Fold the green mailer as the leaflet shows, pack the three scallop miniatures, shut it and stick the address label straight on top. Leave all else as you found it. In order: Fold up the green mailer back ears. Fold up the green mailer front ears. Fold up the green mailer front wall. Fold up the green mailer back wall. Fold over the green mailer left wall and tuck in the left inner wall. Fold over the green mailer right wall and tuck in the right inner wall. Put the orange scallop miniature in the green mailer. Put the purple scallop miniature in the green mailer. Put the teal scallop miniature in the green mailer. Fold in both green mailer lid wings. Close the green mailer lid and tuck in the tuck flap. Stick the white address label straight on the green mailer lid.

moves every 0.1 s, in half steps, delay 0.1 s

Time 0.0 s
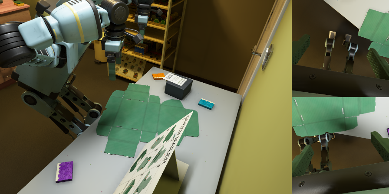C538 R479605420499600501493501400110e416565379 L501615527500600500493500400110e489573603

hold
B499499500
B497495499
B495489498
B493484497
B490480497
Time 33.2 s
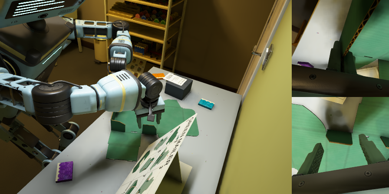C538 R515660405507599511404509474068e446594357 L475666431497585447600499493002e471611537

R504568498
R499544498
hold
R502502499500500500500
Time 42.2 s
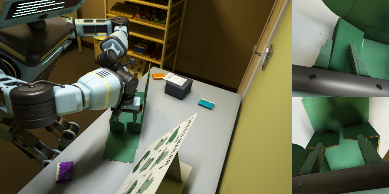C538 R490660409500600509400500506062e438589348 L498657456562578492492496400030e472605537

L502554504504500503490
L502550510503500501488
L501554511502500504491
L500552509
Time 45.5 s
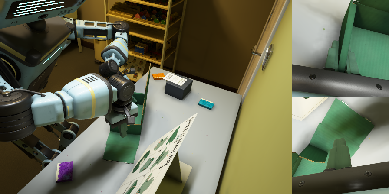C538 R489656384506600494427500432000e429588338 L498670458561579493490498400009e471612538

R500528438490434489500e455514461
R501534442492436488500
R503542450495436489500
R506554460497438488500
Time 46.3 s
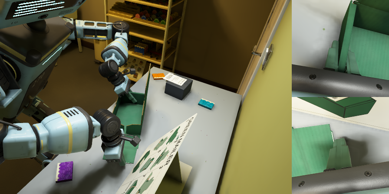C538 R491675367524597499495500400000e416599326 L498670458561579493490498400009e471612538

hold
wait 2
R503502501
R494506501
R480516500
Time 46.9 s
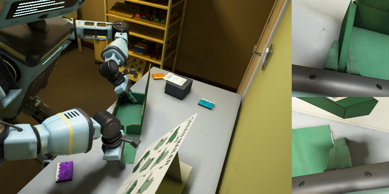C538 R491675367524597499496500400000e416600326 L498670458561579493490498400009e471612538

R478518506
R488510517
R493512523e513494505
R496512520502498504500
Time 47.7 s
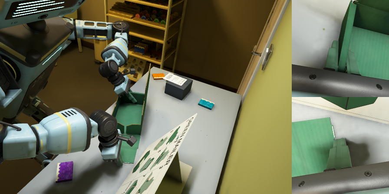C538 R488676368525597498495499400000e415599325 L498670458561579493490499400009e471612538

R494486511505510502500
R501464515511508499500
R502450523519502498500
R503450534530500497500
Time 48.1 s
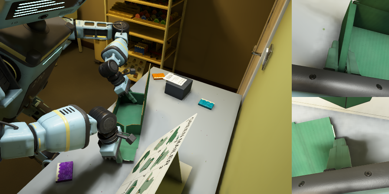C538 R488671369525597500490503401000e414599325 L498670458561579493490499401009e471612538

R504460542539500497500
R508482549543498498500
R509506553540498497500
R514532544536502492500
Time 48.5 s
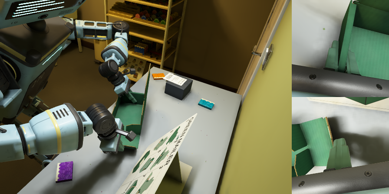C538 R489664378527593526490530405000e410600323 L498670458561579493490498401009e471612538

R515542533534504488525
R512514521530506484500e477522489
R506490526527508478540e470512488
R507478530527512477531
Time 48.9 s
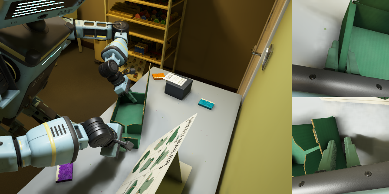C538 R490668384536581545491552415025e407605321 L498670458561579494491499400009e471612538

R506478528525514477500
R507490534513514481500
R506500541502512486488
R507492548486508489500
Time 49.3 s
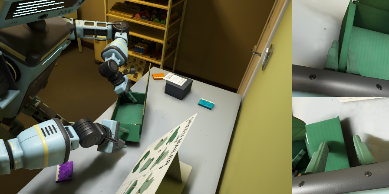C538 R491664391553568551492564423048e401607319 L498670458561579494491499400009e471612538

R507480548470508492500
R509474551457506494497
R510480555447506496500e598460554
R510490555439504498500
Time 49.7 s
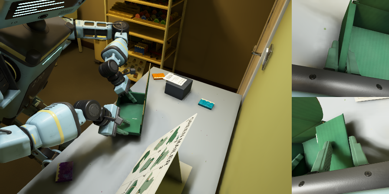C538 R492660401559574531491545411034e411604323 L498670458561579494491499400009e471612538

R509498547436504499500
R506510532446502499496
R506526513464502499500
R503540496481502502493
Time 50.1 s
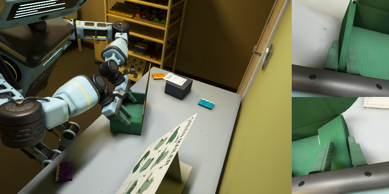C538 R493659410562578498490505401031e433596339 L498670458561579493491499400009e472612538

R501550493
R501554493500498504490
R500550487499498503489
R499550489499500503491
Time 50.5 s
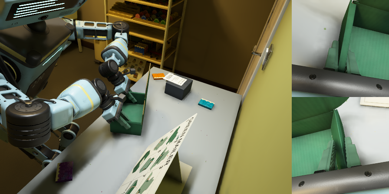C538 R493665408562578494490501400016e435598342 L498670458561579494491499400009e472612538

R500540491
R501530497500500504497
R501520497
R501526497
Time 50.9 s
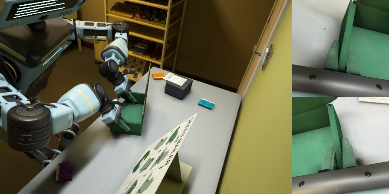C538 R493669408563578495491500400009e435601341 L498670458561579493491499400009e472612538

R501540497500502504500
R501554497
R501558497501502506496e509522509
R501556497499500507508
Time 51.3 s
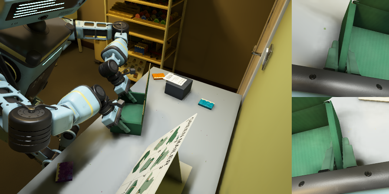C538 R493671407563577494490500400009e435602341 L498670458561579493491499400009e472613538

R501558497
R501556497501500506510
R505544497499500498504
R506540495497502495500
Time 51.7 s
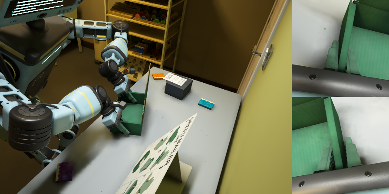C538 R492673408559581496491501400020e436602342 L498670458561579493491499400009e471612538

hold
hold
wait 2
R508534494494504492506 L502512499501500497511
R508522494 L501504497
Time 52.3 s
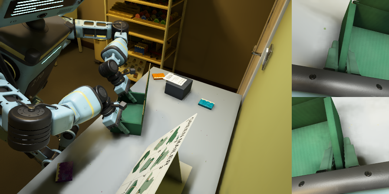C538 R492673408558581497491502400014e435602342 L498670458561579493491499400009e471612538

R509492496 L502486499
R508458498 L501462502
R502426499 L498434501
R491414500e484450494 L492420502e498476501
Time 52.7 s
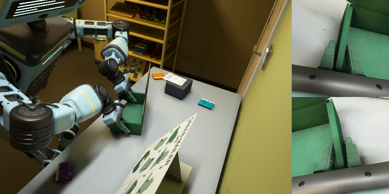C538 R493669408559580495490501400020e436600342 L498666458561579494491499400020e471610538

R486418498499500498500e481450493 L487418501e498458505
R480428496500502500500e478458490 L486424502e495446503
R458452471502510508500 L494416505498496501500
R434478445505522515500 L504414514500490504500
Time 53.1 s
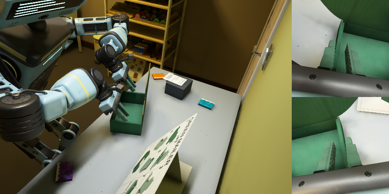C538 R490652408561579494489500401020e432590340 L496649458562578493491499400020e471600539

R422492433510536526500 L522434538501468513500
R419494432514546535500 L539462565499444521500
R421494431520550537500e439496460 L550486583496432524500
R421492431521550535500 L552498588493430523500e490480522
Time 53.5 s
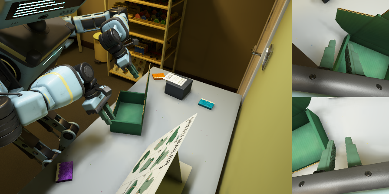C538 R475648394543589487466503406020e421588331 L500635466555584506514498401020e469593541

R419492432524550533500 L550502587492432521500e490480525
R418492433527550529500 L550500587490432520540e490490527
R419492432524542524500 L550500587484432518540e492498526
R426494435518528516500 L550502587483432515540
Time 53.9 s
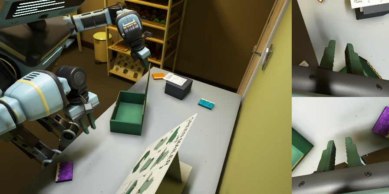C538 R458646379517598493433506426020e403591321 L511634485531592523562499421025e468590546

R453496460511514508500 L549500585482432513540
L550500587479432512540
R500502500499502503500 L551504589477432508531
R503502501 L549510585478432506500
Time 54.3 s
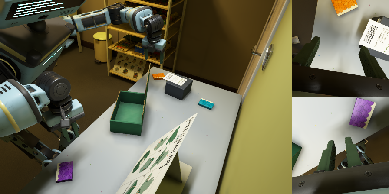C538 R447644371509600500423507436020e388597316 L521634504509598519593499463083e466592552

L541532569477432502500
L531562552478438499500
L517586532486458498500
L505588511495482498500
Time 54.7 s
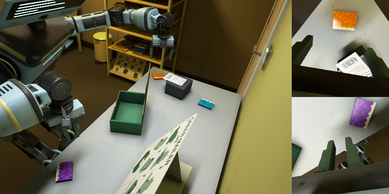C538 R447644371508600499423506437020e389597316 L530641520500600503599500513100e465598557

L500556500499496498500
L500520500
hold
L499500498
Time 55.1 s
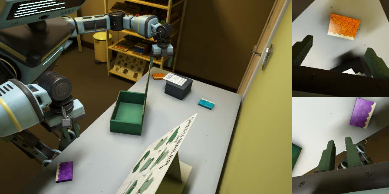C538 R447645371508600499423506437020e389597316 L531653521501600500598499521100e464604560

hold
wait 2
R497500499 L497498499
hold
hold
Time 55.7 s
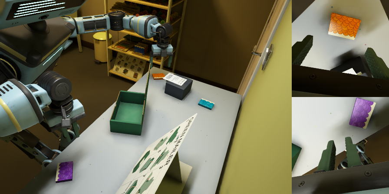C538 R447645371508600499423506437020e389597316 L531653521501600500598499521100e464604560

hold
L503532512500500500492
L504562522500502500500
L503578521
L501572513500502500494
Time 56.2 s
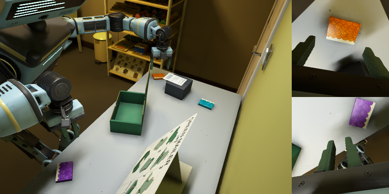C538 R447645371508600499423506437020e389597316 L531660523501600500598499520092e463607561

L500558504
L501538502
L500520500
L500508500
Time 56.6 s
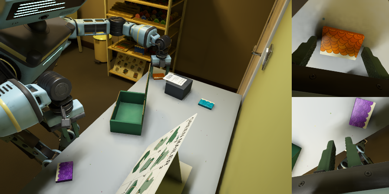C538 R447645371508600499423506437020e389597316 L532672525501600500598499519086e463613561

hold
hold
L500500500500500500481
hold
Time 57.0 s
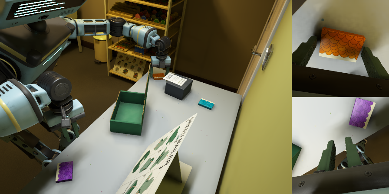C538 R447645371508600499423506437020e389597316 L532673525501600500598499519085e463613561

hold
hold
hold
L500500500500500500493
L500500500500500500504
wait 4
L500450500e499470503
L499400498
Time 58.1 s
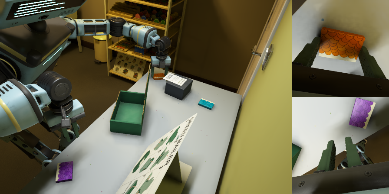C538 R447645371508600499423506437020e389597316 L531673525500600500598500519073e463613561

L490380489500504500500
R500500500 L478396477500508500500
L456428452500510500500
L434468429501510502500
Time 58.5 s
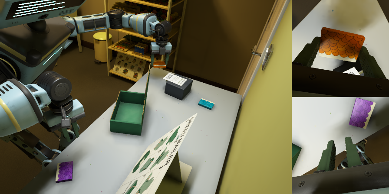C538 R447644371508600499423506437020e389597316 L528649521502600500599498516073e462603562

L422490417499510503500
L417498413498510501500
L417502413498510501500e505496491
L419502412498510501500e510492480
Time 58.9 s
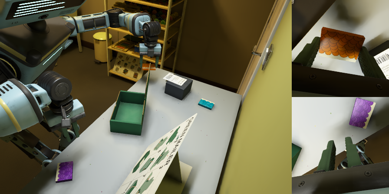C538 R447644371508600499423506437020e389597316 L511647503501600500600499508073e462601564

L424500409499510503500
L429500405501510502500
L447502397500510500500
L467502387500510500500
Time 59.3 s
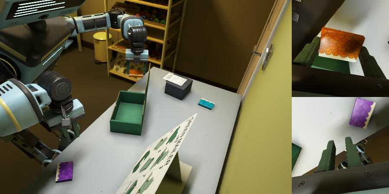C538 R447644371508600499423506437020e389597316 L495647483501600501600499500073e465600557

L481500383498510501500
L489500382498510501500e521488395
L491500383500508500500e514488389
L491500383499508498500
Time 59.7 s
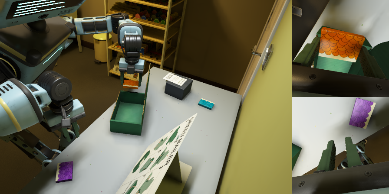C538 R447644371508600499423506437020e389596316 L491647458500600501600500493073e471599536

L490502383499506498500
L490500390
L493498433
L498498477
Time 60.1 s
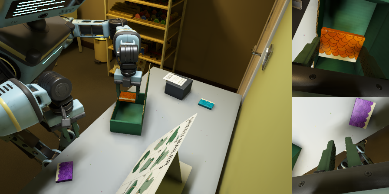C538 R447645371508600499423506437020e389596316 L489647434500600501599500490073e472598511

hold
L502500504
hold
hold
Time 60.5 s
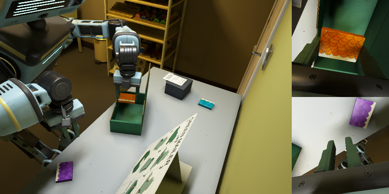C538 R447644371508600499423506437020e389596316 L489647433501600500599499490073e471598508

L501500502
hold
L501500502
hold
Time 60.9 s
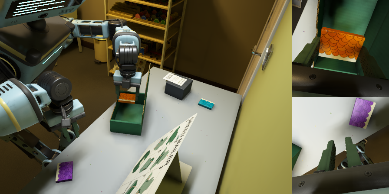C538 R447644371508600499423506437020e389596316 L489647433501600500599499490073e471598509

hold
L505544496
L508588494
L505608496
L504600498
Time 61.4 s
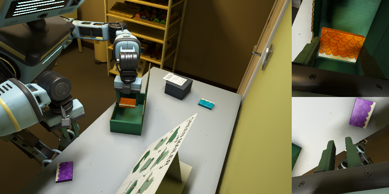C538 R447644371508600499423506437020e389596316 L490656433501600501599499490073e472603508

L500572500500502500500
L500542500
L500518500
L500508500500500500510
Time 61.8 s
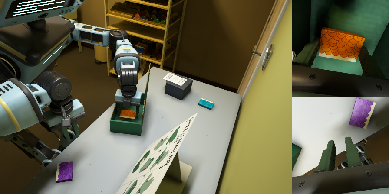C538 R447644371508600499423506437020e389596316 L490672432500600500599500489073e471612507

L500504500500500500507
hold
L500498500
hold
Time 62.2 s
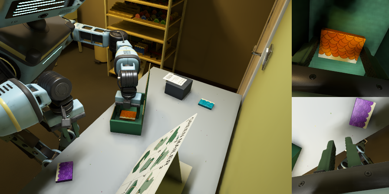C538 R447644371508600499423506437020e389596316 L490673432500600501599500489080e471613507

hold
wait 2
R497504495 L500486500
R498508490500504500500 L500468500
R497510488501528502500 L500440500
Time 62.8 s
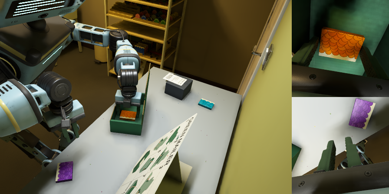C538 R447645370508600499422506437020e388596316 L490671432501600500599499489080e471612507

R497512488501554502500 L498418501
R497510488501566502500 L495404509500504500500
R495510489501566502500 L490404525500510500500
R497510488502566504500 L478432557501522497500
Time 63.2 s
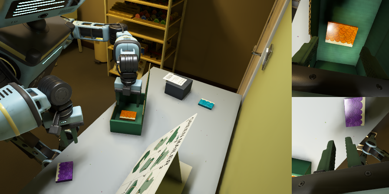C538 R446647367506600497404505472020e387598315 L490653434501600500599499487080e472604509

R497510488502566504500 L466466587503532496500
R498510490503568501500 L458486604504536498500e501486606
R498510490503568501540 L457492606502536499500
R495510489503568501540 L457494606502538499500
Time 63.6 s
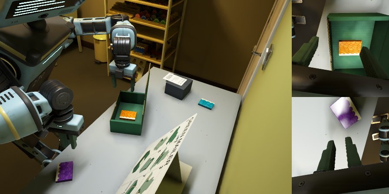C538 R446650365502600496402503522020e387599315 L482645453504600501593497464080e472598526

R497510488503566501540e492496502 L456494604501538497500
R497510488503566501540e488500497 L456496604503536496500
R497508488503568501540e488506497 L457496606503536496500
R495510489503568501533 L457494606501538497500
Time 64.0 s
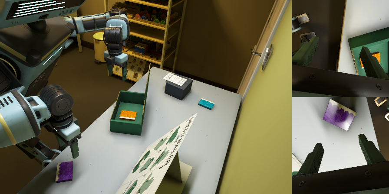C538 R445652362500600498426501567074e385600315 L473644475508600501580494440080e468598549

R497510488502566499500 L457494606502536499500
R497510488502566499500 L457494606502526499500e434504604
R497512488504562498500 L459496596500516500500e426502597
R497512488502538499500 L473498561
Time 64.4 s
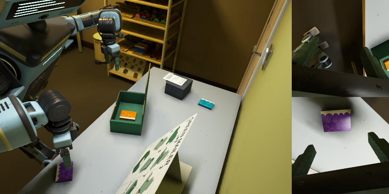C538 R444654360499600500467500594100e382602314 L463643498510600499564493423080e455599573

R497510488500514500500 L491500519501502502500
hold
hold
hold
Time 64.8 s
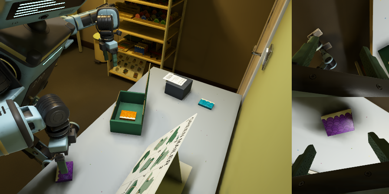C538 R444656358500600500479499598100e380603314 L461642503509600499562493422080e449599580

hold
hold
R488530497500498500492 L500500500
R477562493
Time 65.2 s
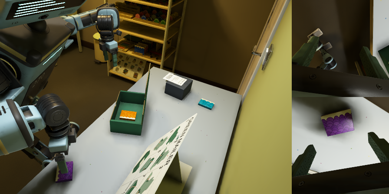C538 R443656358500600500478500598100e380603314 L461643503509600499562494422080e449599580

R478576495500498500500
R488572497500498500494
R495558498
R500538500
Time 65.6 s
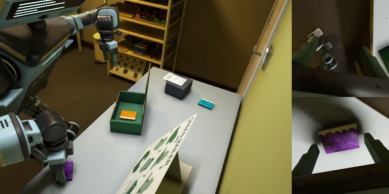C538 R439672357499600500477500597086e376607314 L461642503509600499562494422080e449599580

R500520500
R500508500
hold
hold
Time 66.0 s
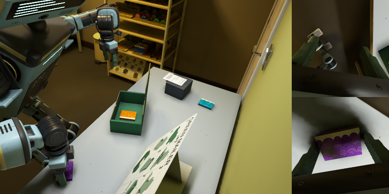C538 R439676357499600500477499597086e377608314 L461642503509600499562494422080e449599580

R500500500500500500481
hold
hold
hold
hold
R500500500500500500493
R500500500500500500504
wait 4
R500452500
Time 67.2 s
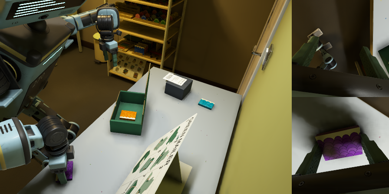C538 R439676357499600500477500597073e377608314 L461643503509600499562494422080e449599580

R501404502500494500500
R503388507500478500500
R511396519500462500500
R533426546500456500500e563454508 Le502500499
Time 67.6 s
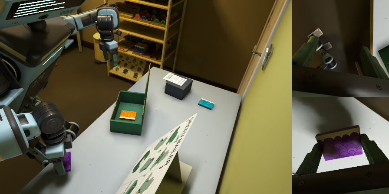C538 R440660358500600500470500595073e376606314 L461642503509600499562494422080e449599580

R554460572501454502500e599440518
R565484587498454501500
R565496591500454500500
R564498594502454499500
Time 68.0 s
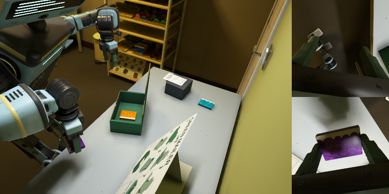C538 R450649371499600500440500580073e395595317 L461643503509600499563494422080e449600580

R565500591502456499500
R567500592502456499500e602476563
R567500592502456499500e594476569
R565500591499456498500
